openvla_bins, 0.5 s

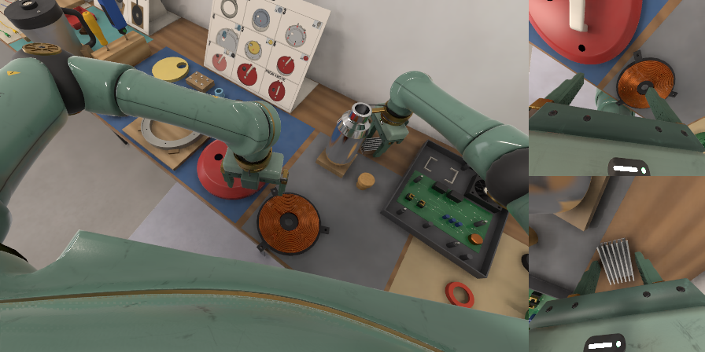R 339 -99 696, 1 47 88, -13 -88 47, 62. L -21 24 530, 0 47 88, 98 16 -9, 110. Base. Camera 586, 0 -47 -88

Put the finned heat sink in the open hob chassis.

128 127 126 128 128 128 79 128 128 128 128 128 128 255 128 128 128
